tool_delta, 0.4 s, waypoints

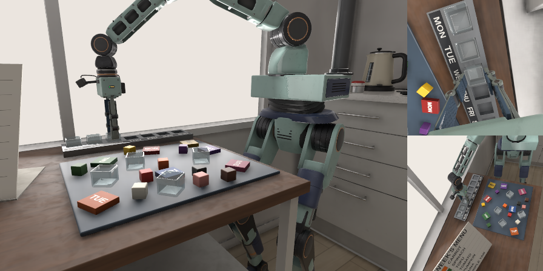R -314 181 840, 1 100 0, -53 1 85, 43. Base. Camera 235, 0 23 97, 100 0 0

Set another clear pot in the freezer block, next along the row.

R499500501500500500518 B500500500
